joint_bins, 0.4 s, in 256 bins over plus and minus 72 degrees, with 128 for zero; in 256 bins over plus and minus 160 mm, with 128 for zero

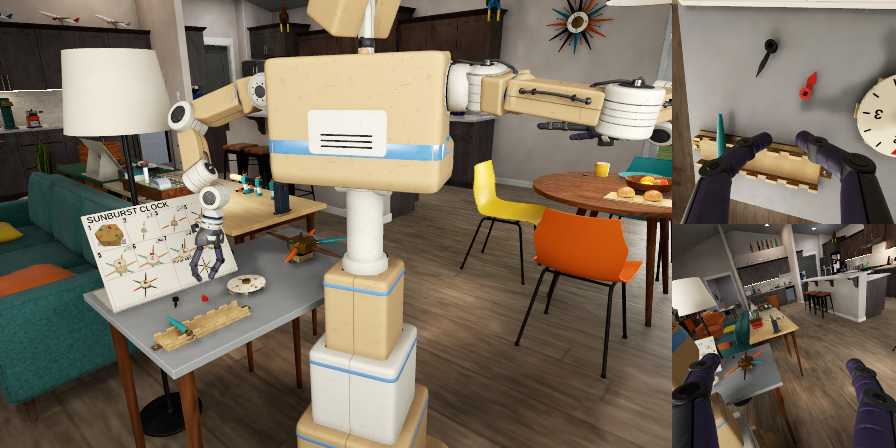R joints 105 123 -100 101 -56 70 144, 234 -452 494, 54 83 -14, 79 -56 -27, 126, tips 0 -74 146, 0 74 147. L joints 2 78 -122 119 28 -46 -114, -130 447 100, -17 13 -98, 95 -23 -20, 24, tips 0 20 146, 0 -20 147. Torso joints 698. Base. Camera -1069 -385 637, 87 38 -31, 40 -92 -2

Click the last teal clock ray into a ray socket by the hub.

128 128 128 128 128 128 128 255 128 128 128 128 128 128 100 105 125 108 154 130 114 47 128 128 128 128 128 128 128 128 128 128
